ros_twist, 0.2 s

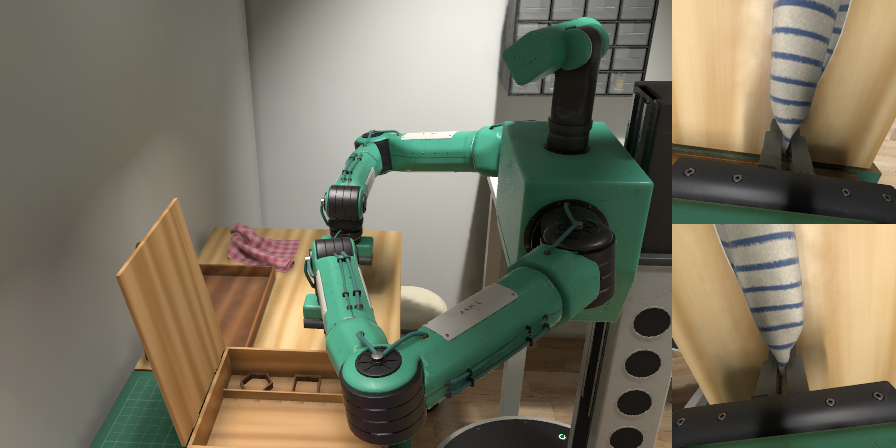R 463 -69 795, -1 0 -100, 100 -1 -1, 6. L 464 169 795, 0 0 -100, -100 1 0, 6. Base. Camera 340 1185 1575, 10 -89 -44, -99 -10 -2

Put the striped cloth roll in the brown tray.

right_twist: {linear: {x: -0.001, y: 0.001, z: 0.009}, angular: {x: 0.00, y: 0.00, z: 0.00}}
right_gripper: {position: 0.006}
left_twist: {linear: {x: 0.000, y: 0.000, z: 0.008}, angular: {x: 0.00, y: 0.00, z: 0.00}}
left_gripper: {position: 0.005}
cmd_vel: {linear: {x: 0.000, y: 0.000}, angular: {z: 0.00}}
